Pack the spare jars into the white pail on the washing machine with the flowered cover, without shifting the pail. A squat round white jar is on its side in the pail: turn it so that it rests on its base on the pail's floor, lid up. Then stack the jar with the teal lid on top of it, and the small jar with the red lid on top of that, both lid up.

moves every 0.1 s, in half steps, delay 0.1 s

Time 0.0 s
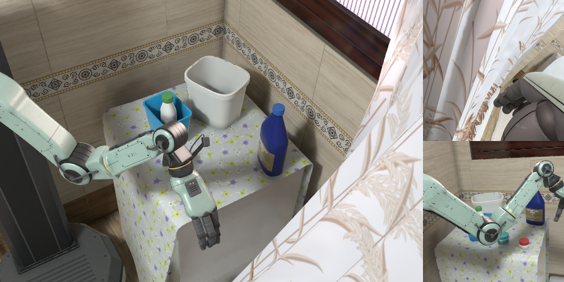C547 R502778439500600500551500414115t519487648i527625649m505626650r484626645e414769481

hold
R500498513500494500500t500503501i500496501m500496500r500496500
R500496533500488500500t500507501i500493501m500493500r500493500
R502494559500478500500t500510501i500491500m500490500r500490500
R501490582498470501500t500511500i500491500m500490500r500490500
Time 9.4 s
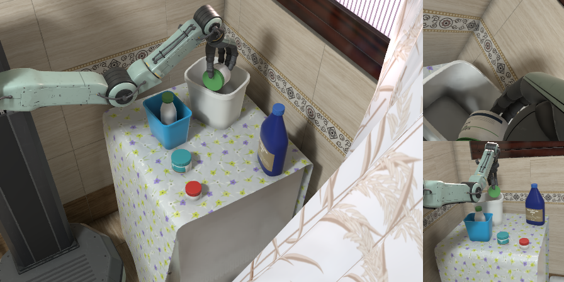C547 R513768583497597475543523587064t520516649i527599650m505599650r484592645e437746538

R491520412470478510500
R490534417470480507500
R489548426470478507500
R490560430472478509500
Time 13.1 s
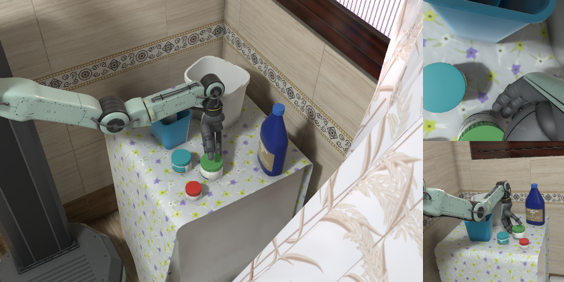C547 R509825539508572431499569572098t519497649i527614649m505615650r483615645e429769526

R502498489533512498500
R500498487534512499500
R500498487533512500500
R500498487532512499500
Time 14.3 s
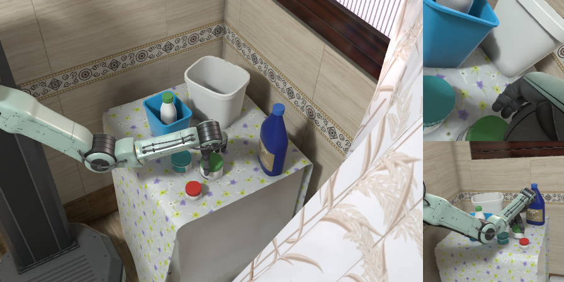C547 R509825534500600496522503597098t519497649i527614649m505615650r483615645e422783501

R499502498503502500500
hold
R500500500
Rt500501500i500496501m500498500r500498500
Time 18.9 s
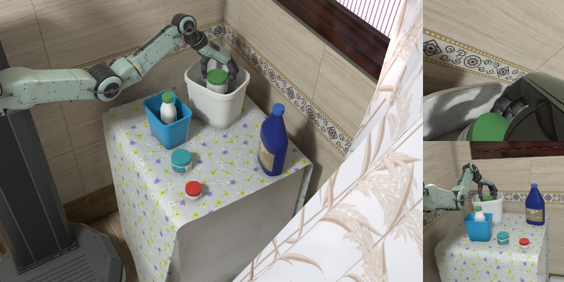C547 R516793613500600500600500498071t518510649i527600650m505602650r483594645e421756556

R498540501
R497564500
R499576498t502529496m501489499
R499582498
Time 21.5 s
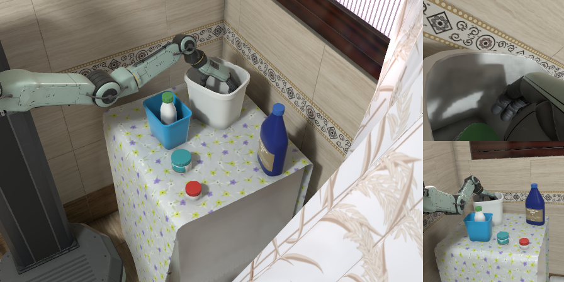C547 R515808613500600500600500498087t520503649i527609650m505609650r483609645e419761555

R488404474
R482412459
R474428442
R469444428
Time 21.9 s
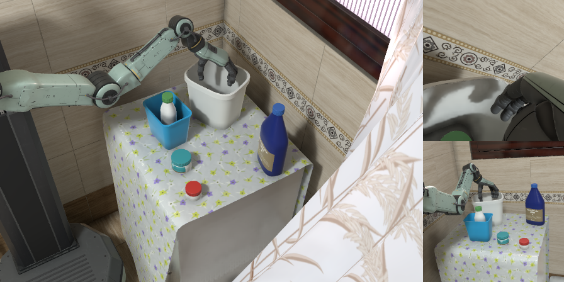C547 R511786604501600500600499498087t520503649i527609650m505609650r483609645e419764552

R463464418
R460478413
R459492408
R458500407
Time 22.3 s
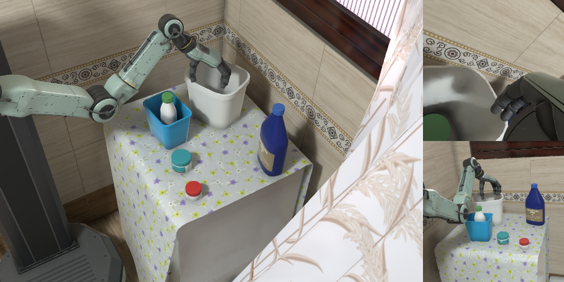C547 R504780588501600500600499498087t520503649i527609650m505609650r483609645e416775543

R456510405
R458518407
R460528410
R462540413
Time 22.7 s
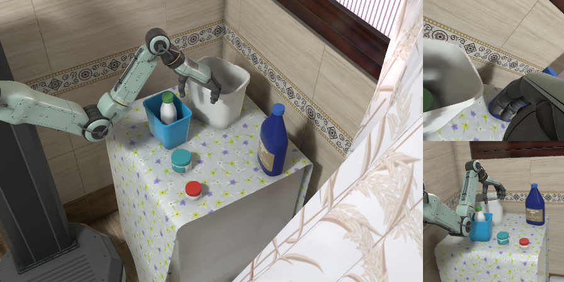C547 R495783568501600500600499498087t520503649i527609650m505609650r483609645e410787531

R466556421
R467566430
R472576439
R476584448
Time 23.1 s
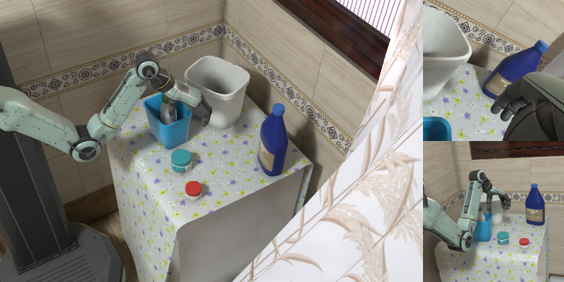C547 R487797550500600500600500498087t520503649i527609650m505609650r483609645e399798520

R482586459
R486582468
R489570478
R492548486
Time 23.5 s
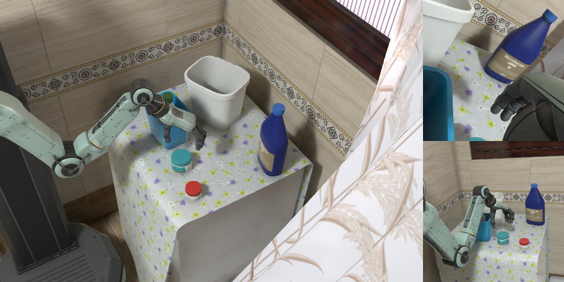C547 R484815542500600500600500498087t520503649i527609650m505609650r483609645e387805512

R497524492
R499508498
hold
hold
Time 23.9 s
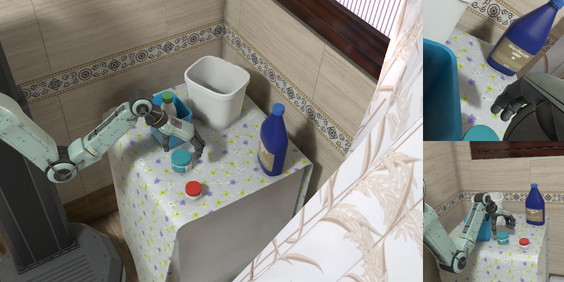C547 R484818541500600500600500498087t520503649i527609650m505609650r483609645e385806511

R500518500
R497538500t500501500i500498500m500498500r500498500
R497544500t500505500i500495500m500495500r500494500
R497538500t500508500i500492500m500492500r500491500
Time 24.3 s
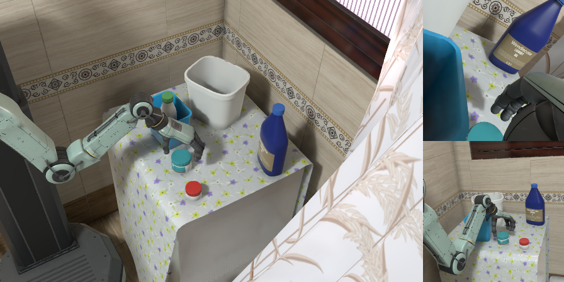C547 R483824541500600499600500498085t520504649i527608650m505608650r483608645e382807510

R497524500t500510500i500490500m500490500r500490500
Rt500511500i500489500m500489500r500490500
Rt500510500i500490500m500494500r500495500
Rt500499500i499500500m500499500r500495500
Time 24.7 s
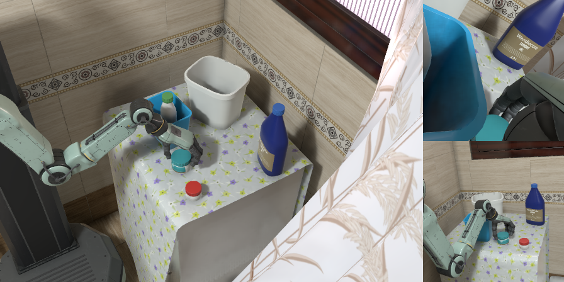C547 R483828541500600499600500498065t520513649i527596650m505598650r483596645e381808510

Rt500509500i500497500m500497499
Rt501519498i500491499m501494498
R500498500t501527496i500486498m501492498
R501488502t501525496
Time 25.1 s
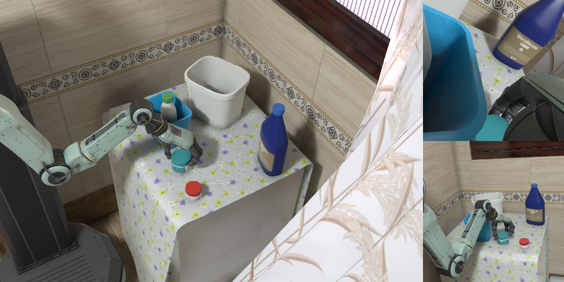C547 R483828541500600499600500498063t520515649i528596650m505598650r483592645e381808510

R502474503t501526496i499484498m500488498r500497500
R505448506
R504422509
R505404514
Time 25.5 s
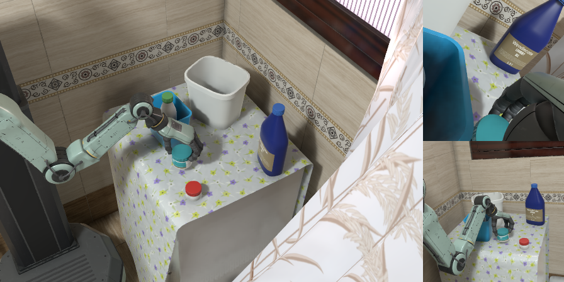C547 R484817543500600500600500498063t520515649i527596650m505598650r483590645e386806512

R508396517
R511396524
R514398532
R521406544
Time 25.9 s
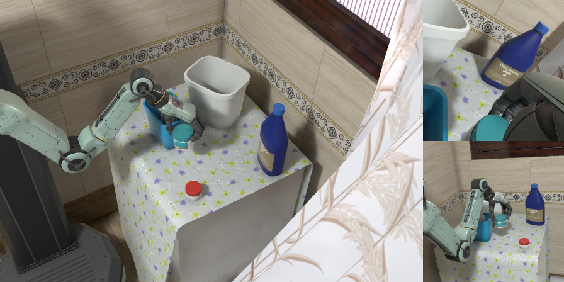C547 R486795548500600500600500498063t520515649i527596650m505598650r483590645e400798520

R526414555
R532424566
R536436575
R538452584
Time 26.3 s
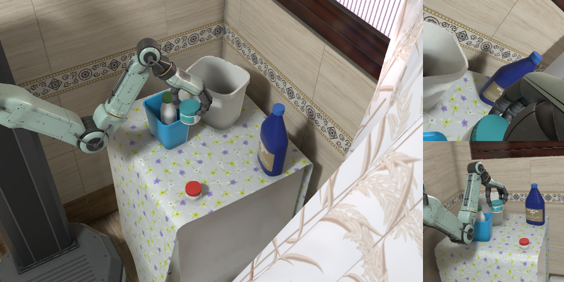C547 R493778562499600499600501498063t520515649i527596650m505598650r483590645e412785532

R540464587
R543476590502500499500
R544484595
R544490595
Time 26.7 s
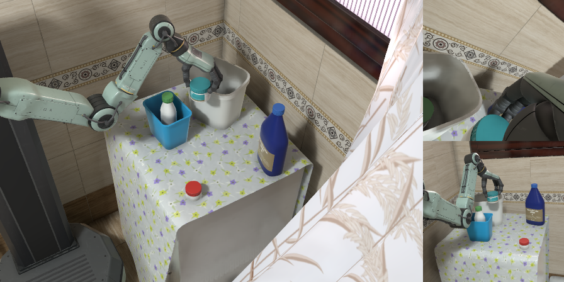C547 R502773583499600499600501498063t520515649i527596650m505598650r483590645e419772543

R545494594
R543496590
R539498586
R538516577
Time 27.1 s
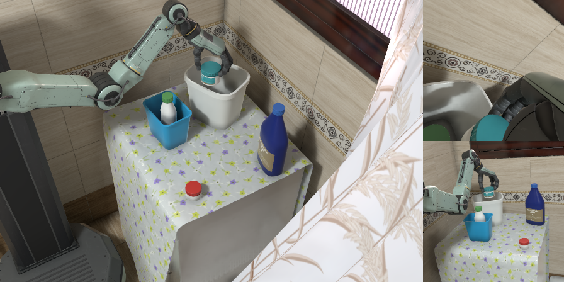C547 R512772605499600499600501498063t520515649i527596650m505598650r483590645e422757554

R533542568
R521554544
R510550520
R504532505
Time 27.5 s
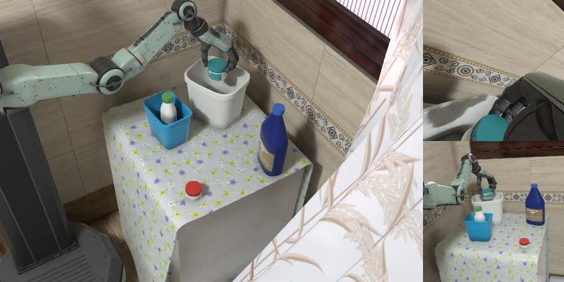C547 R516782613499600499600501498063t520515649i527596650m505598650r483590645e423751558

R499512498
hold
R499500498
hold
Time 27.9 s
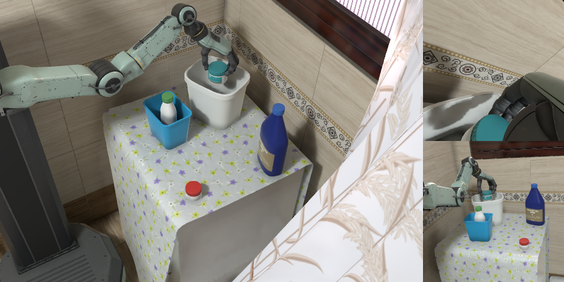C547 R516783613500600500600500498063t520515649i527596650m505598650r483590645e422752557

R500516500
R500538500
R498564501
R497584502
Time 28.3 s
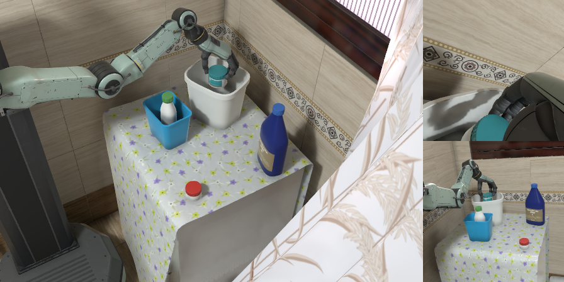C547 R516792614500600500600500498063t520515649i527596650m505598650r483590645e421755557

R497584502
R500566500
R499544498
R499528498t500523496i499486498m501490498
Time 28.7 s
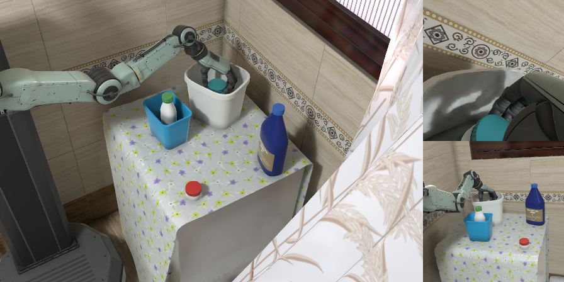C547 R515807614499600500600501498063t520515649i527596650m505598650r483590645e419760555

R500516500t500511499i500494499m500495499
R500508500t501500500i500501500m500500501
R500502500t501500500m500501500r500501500
Rt500499500i500501500m500501500r500502500
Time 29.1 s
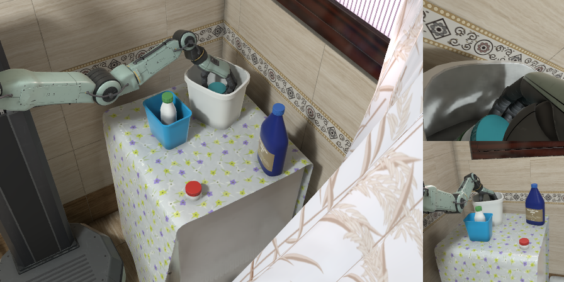C547 R516809614500600500600500498066t520513649i528597650m505599650r483590645e419760555

hold
Rt500499500i500502500m500502500r500503500
Rt500495500i500506500m500506500r500507500
Rt499492500i500509500m500508500r500513500
Rt499494500m501505500r500513500
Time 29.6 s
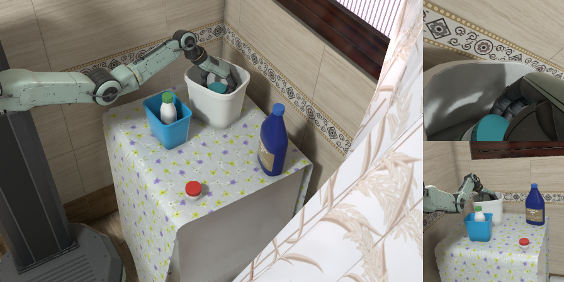C547 R516810614500600500600500498077t520508649i528603650m504605650r483599645e419760555

Ri500503500m501501500
hold
R499486498t500501500
R498464497t500501500
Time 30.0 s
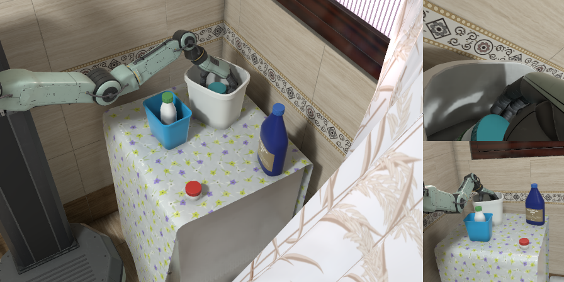C547 R515807614500600500600500498082t519506649i528606650m505606650r483607645e419760555

R497438490
R496416481i500499500r500499500
R491412462t500504500i500496500m500496500r500496500
R487420440i500495500m500495500r500495500
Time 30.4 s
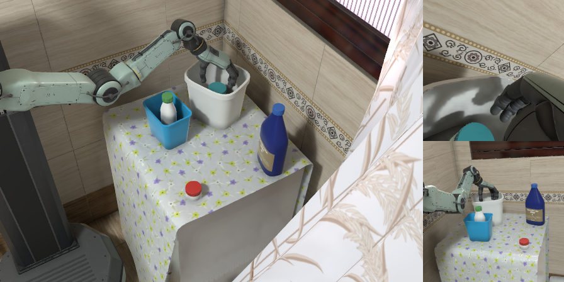C547 R515792609500600500600500498079t519507649i528605650m505605650r483606645e420761554

R483442418t500504500i500496500
R481462404t500503500m500499499
R478484397t500499500m500499500
R478498394t500499500
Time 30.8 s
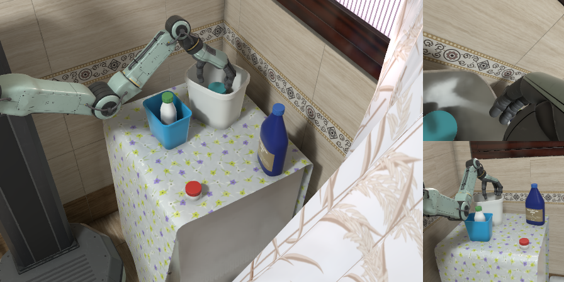C547 R511783589501600501600499498072t519511649i528601650m505602650r483602645e419771544

R478508394t500506500i500496500m500497500
R478510394t500502500i500499500m500499500
R480510393
R478510394
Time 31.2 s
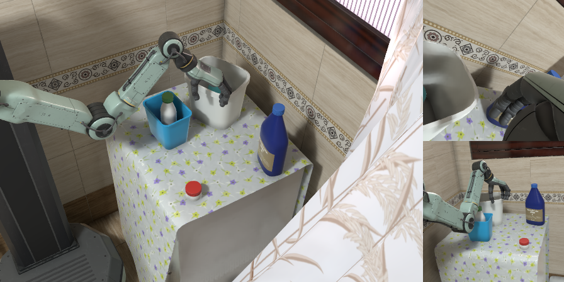C547 R506785563501600500600499498068t519513649i528600650m505600650r483602645e416781532

R478514394
R478520394
R480528397
R480536400
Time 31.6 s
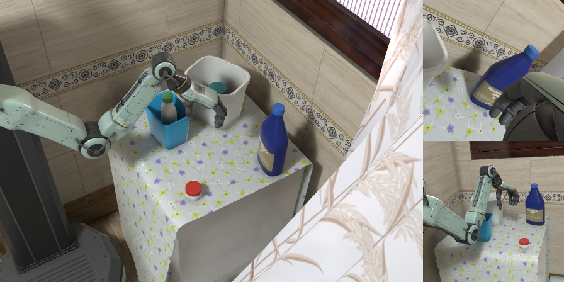C547 R502789543500600500600500498069t519512649i528600650m505600650r483602645e412790519

R479548406
R481556412
R483564418
R484574425
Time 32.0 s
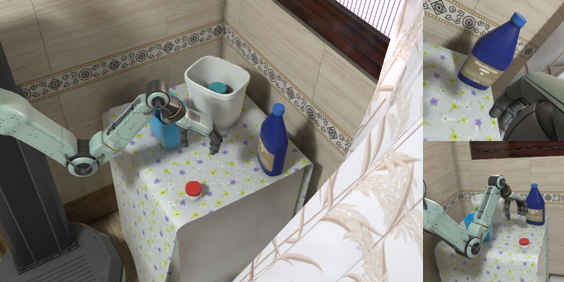C547 R498803521500600500600500498069t519512649i528600650m505600650r483602645e403798507

R486580435
R488580444
R490570457
R494552472
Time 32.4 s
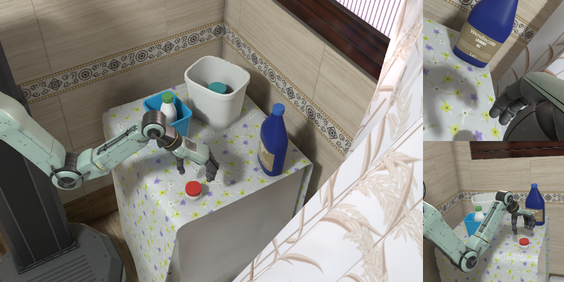C547 R496818511500600500600500498069t519512649i528600650m505600650r483602645e392804501

R496530485
hold
hold
hold
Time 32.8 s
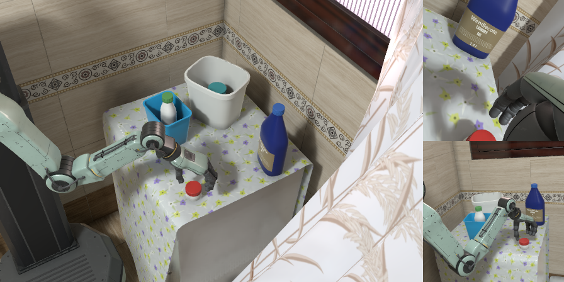C547 R495821509500600500600500498069t519512649i528600650m505600650r483602645e390805500

R498518501
R497538500t500501500i500498500m500498500r500498500
R496544498t500505500i500495500m500494500r500495500
R497538500t500508500i500492500m500491500r500492500
